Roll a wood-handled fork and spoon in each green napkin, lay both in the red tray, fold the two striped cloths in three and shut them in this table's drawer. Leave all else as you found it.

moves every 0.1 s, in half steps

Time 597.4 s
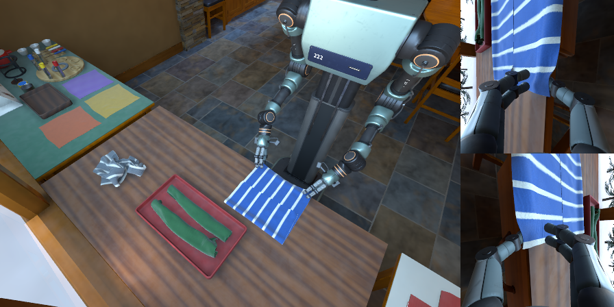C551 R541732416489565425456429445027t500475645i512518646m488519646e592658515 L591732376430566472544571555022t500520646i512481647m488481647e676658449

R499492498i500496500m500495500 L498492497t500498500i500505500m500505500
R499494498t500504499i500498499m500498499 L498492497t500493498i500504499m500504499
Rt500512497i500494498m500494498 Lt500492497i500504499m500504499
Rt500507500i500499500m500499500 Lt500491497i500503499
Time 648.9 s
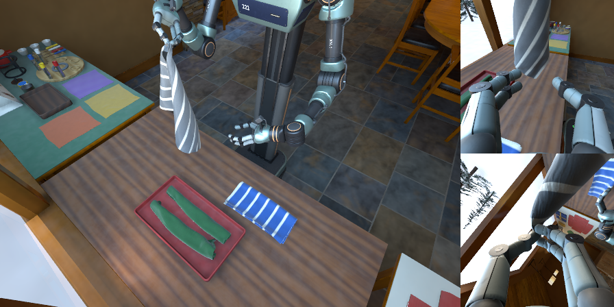C551 R455588431514540409565566539000t500495643i512504644m488505645e471633517 L508669411410529533535502593050t500534646i512467647m488467647e607639455

R518490491496480531500 L493506513510500510500
R512494496496488518500 L495504509
R506498501498496507500
L501496504500500500500
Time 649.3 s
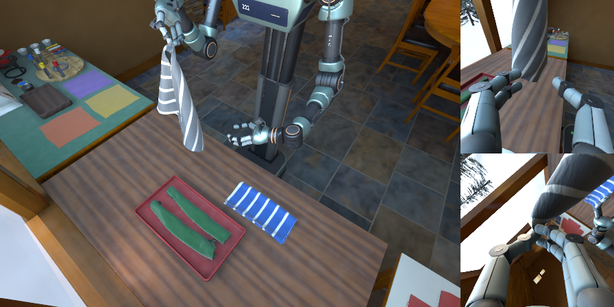C551 R457587430517540410553573542000t500495643i512504644m488505645e473632513 L507670412409525534535500594050t500534646i512467647m488467647e605639456

hold
L501498502
hold
R500498503
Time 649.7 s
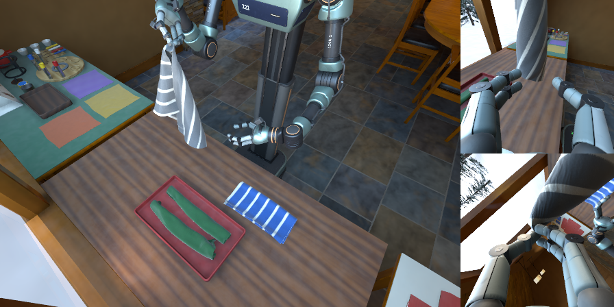C551 R457587430517540410553573542000t500495643i512504644m488505645e474632513 L507670412409525534535500594050t500534646i512467647m488467647e605639456

hold
hold
R501498504
hold
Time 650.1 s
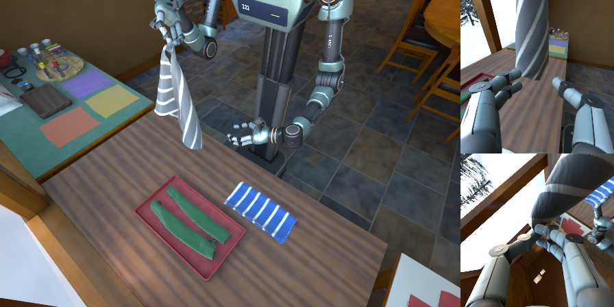C551 R457587430517540410553573542000t500495643i512504644m488505645e473632513 L507670412409525534535500594050t500534646i512467647m488467647e606639456

hold
hold
hold
hold
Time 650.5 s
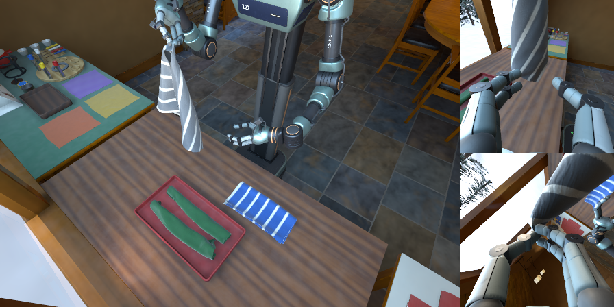C551 R457587430517540410553573542000t500495643i512504644m488505645e473632513 L507670412409525534535500594050t500534646i512467647m488467647e606639456

hold
hold
hold
hold
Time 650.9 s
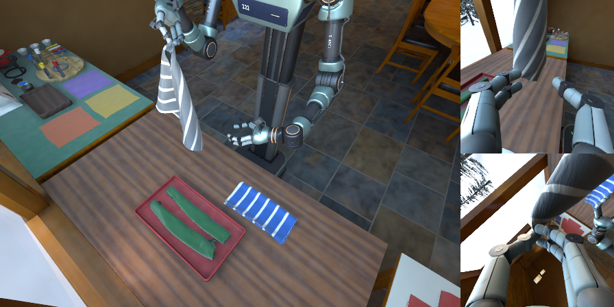C551 R457587430517540410553573542000t500495643i512504644m488505645e473632513 L507670412409525534535500594050t500534646i512467647m488467647e606639456

hold
hold
hold
hold
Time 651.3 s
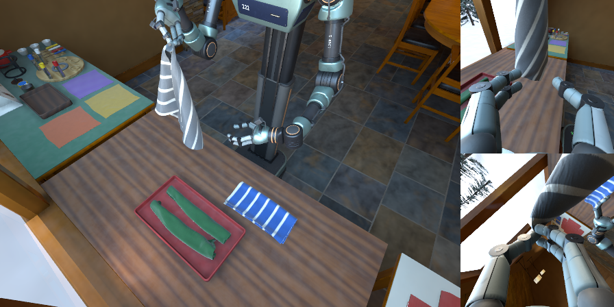C551 R457587430517540410553573542000t500495643i512504644m488505645e473632513 L507670412409525534535500594050t500534646i512467647m488467647e606639456

hold
hold
hold
hold
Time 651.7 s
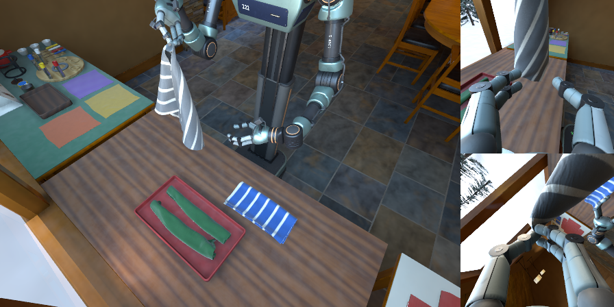C551 R457587430517540410553573542000t500495643i512504644m488505645e473632513 L507670412409525534535500594050t500534646i512467647m488467647e606639456

hold
hold
hold
hold
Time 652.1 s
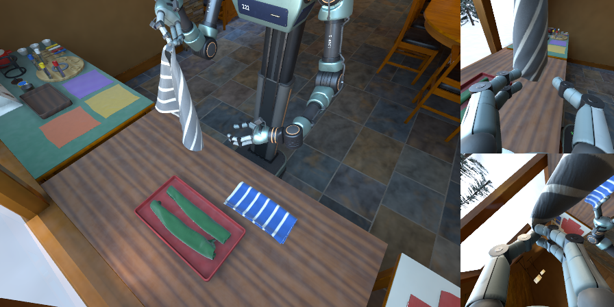C551 R457587430517540410553573542000t500495643i512504644m488505645e473632513 L507670412409525534535500594050t500534646i512467647m488467647e606639456

hold
hold
hold
hold
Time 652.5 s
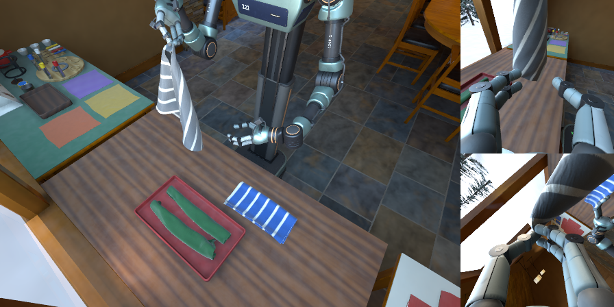C551 R457587430517540410553573542000t500495643i512504644m488505645e473632513 L507670412409525534535500594050t500534646i512467647m488467647e606639456

hold
hold
hold
hold
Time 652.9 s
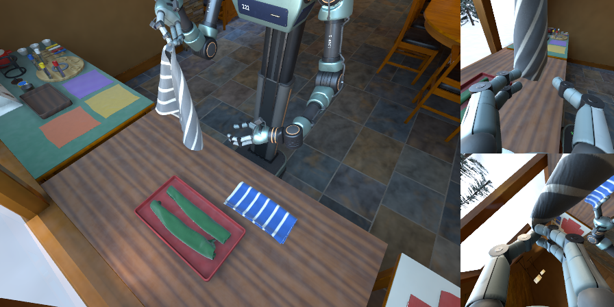C551 R457587430517540410553573542000t500495643i512504644m488505645e473632513 L507670412409525534535500594050t500534646i512467647m488467647e606639456

hold
hold
hold
hold
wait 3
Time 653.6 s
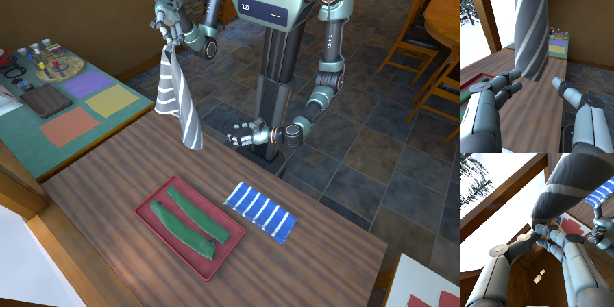C551 R457587430517540410553573542000t500495643i512504644m488505645e473632513 L507670412409525534535500594050t500534646i512467647m488467647e606639456

hold
hold
hold
hold
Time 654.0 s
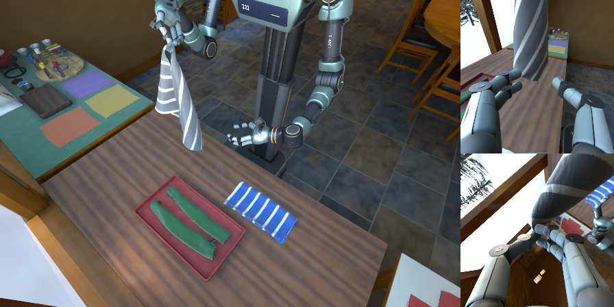C551 R457587430517540410553573542000t500495643i512504644m488505645e473632513 L507670412409525534535500594050t500534646i512467647m488467647e606639456

hold
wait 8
R500578503
R500644503
R501620507502500499500
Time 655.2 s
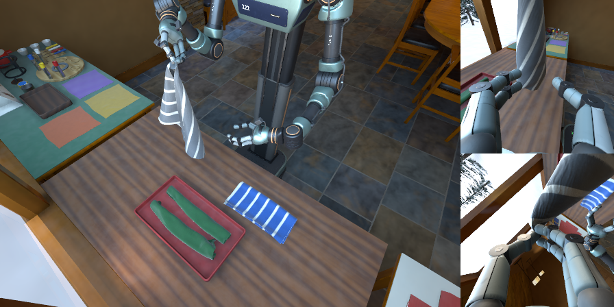C551 R457602430517540410554573543000t500495643i512504644m488505645e480638523 L507670412409525534535500594050t500534646i512467647m488467647e606639456

R502544509
hold
R500500500
hold
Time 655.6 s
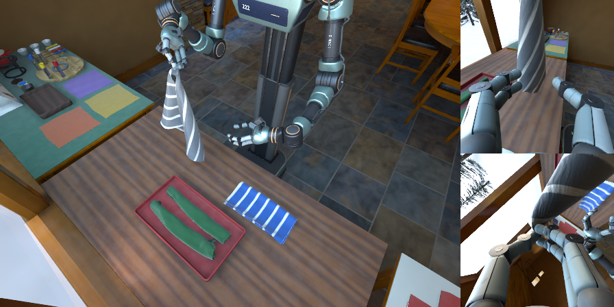C551 R457608430517540410554573543000t500495643i512504644m488505645e483639527 L507670412409525534535500594050t500534646i512467647m488468647e605639456

hold
hold
hold
hold
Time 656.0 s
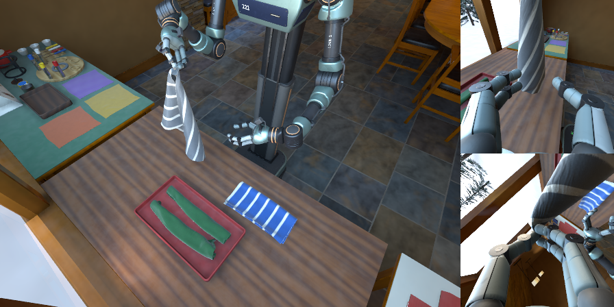C551 R457608430517540410554573543000t500495643i512504644m488505645e483639527 L507670413409525534535500594050t500534646i512467647m488468647e605639456

hold
hold
hold
hold
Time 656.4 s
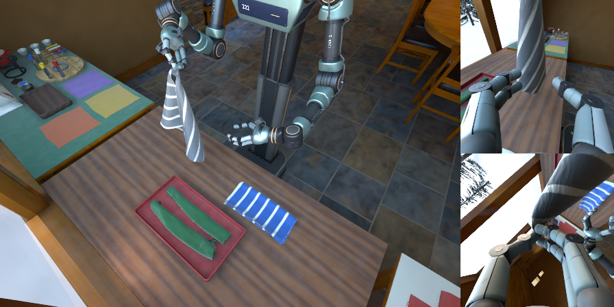C551 R457608430517541410554573543000t500495643i512504644m488505645e483639527 L507670412409525534535500594050t500534646i512467647m488467647e605639456

hold
hold
hold
hold
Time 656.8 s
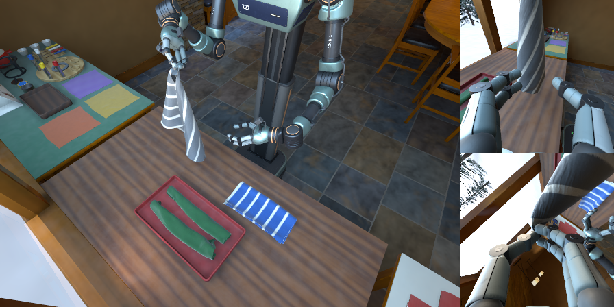C551 R457608430517541410554573543000t500495643i512504644m488505645e483639527 L507670412409525534535500594050t500534646i512467647m488468647e605639456

hold
hold
hold
hold
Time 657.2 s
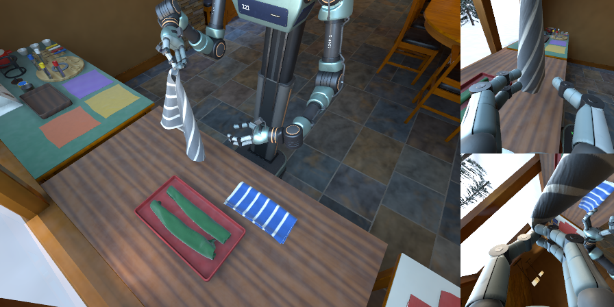C551 R457608430517541410554573543000t500495643i512504644m488505645e483639527 L507670412409525534535500594050t500534646i512467647m488467647e605639456

hold
hold
hold
hold
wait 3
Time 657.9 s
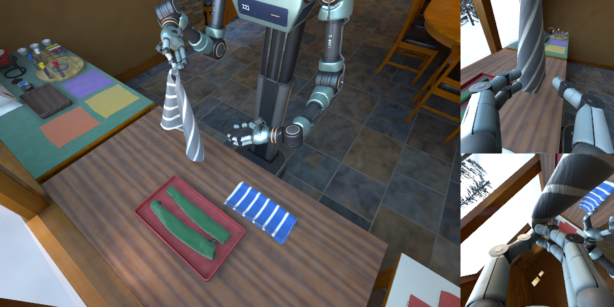C551 R457608430517541410554573543000t500495643i512504644m488505645e483639527 L507670412409525534535500594050t500534646i512467647m488467647e605639456

hold
hold
hold
hold
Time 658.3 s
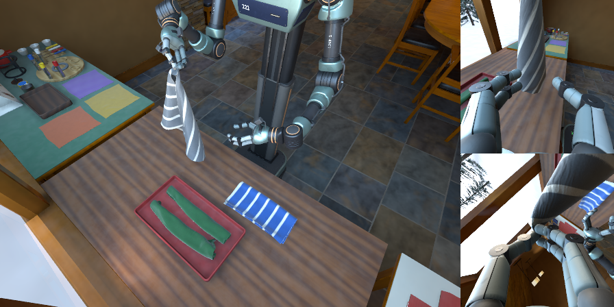C551 R457608430517541410554573543000t500495643i512504644m488505645e483639527 L507670412409525534535500594050t500534646i512467647m488467647e605639456

hold
hold
hold
hold
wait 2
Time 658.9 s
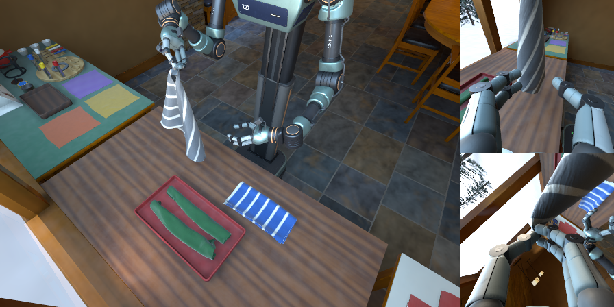C551 R457608430517541410554573543000t500495643i512504644m488505645e483639527 L507670412409525534535500594050t500534646i512467647m488467647e605639456

R501496504502506486500
R501492504503512472500
R501492504506516465500
R501490504507516464500
